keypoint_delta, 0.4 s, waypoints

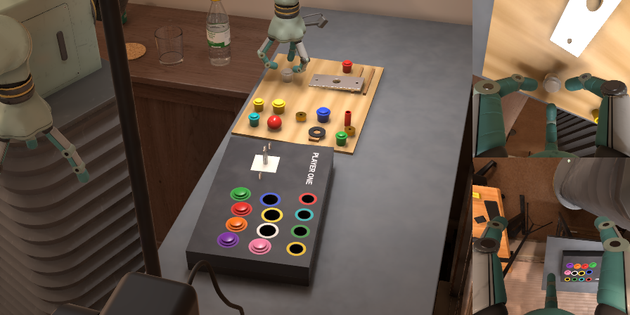R -364 747 944, 0 100 0, 67 0 74, 142, tips 0 -82 147, 71 41 147, -71 41 147. L 85 974 1617, 0 100 0, 65 0 -76, 47, tips 0 32 133, 27 -16 133, -27 -16 132. Base. Camera 1022, -3 61 79, 100 5 0

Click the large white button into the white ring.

R500500500 L499500498503499497497499504t500500500i500500500m500500500 B500501500
